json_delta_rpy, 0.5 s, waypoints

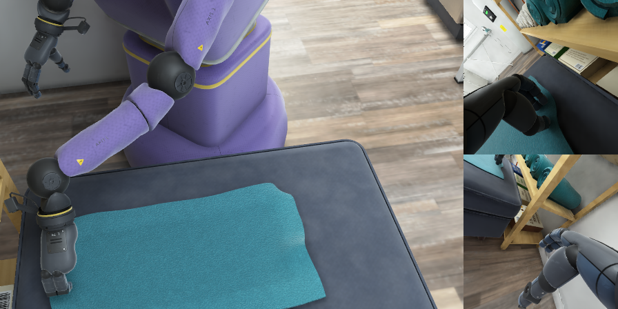R 422 -132 517, 0 0 -100, 100 0 0, 83, tips 17 -11 104, 26 92 107, 7 92 107. L 759 260 472, 1 2 -100, -71 -71 -2, 19, tips 13 -23 105, 26 -57 106, 7 -57 106. Camera 924 760 1341, -53 -36 -77, -57 82 0

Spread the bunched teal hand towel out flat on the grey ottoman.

{"right": {"position": {"x": 0.5, "y": 0.0, "z": -0.4}, "rotation": {"roll": -0.1, "pitch": 0.1, "yaw": -0.1}}, "left": {"position": {"x": -15.8, "y": 9.4, "z": 31.3}, "rotation": {"roll": -0.5, "pitch": 0.0, "yaw": -0.1}, "grip": 0.72, "thumb": {"thumb_x": 4.0, "thumb_y": 21.0, "thumb_z": 0.8}, "index": {"index_x": 0.0, "index_y": -21.4, "index_z": 0.8}, "middle": {"middle_x": 0.0, "middle_y": -21.3, "middle_z": 0.8}}}
